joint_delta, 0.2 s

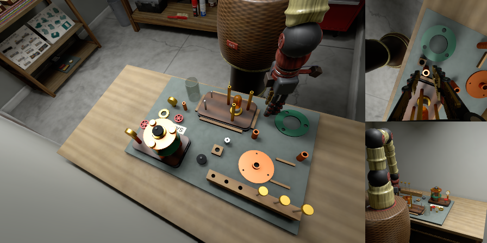R joints -44 -2 82 76 0 23 88, 339 297 83, 0 0 -100, 70 71 0, 36. Torso joints 413. Base. Camera 753 421 668, -22 -47 -85, -72 67 -19

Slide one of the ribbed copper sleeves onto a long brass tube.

R501524507484500483500500 B500500500
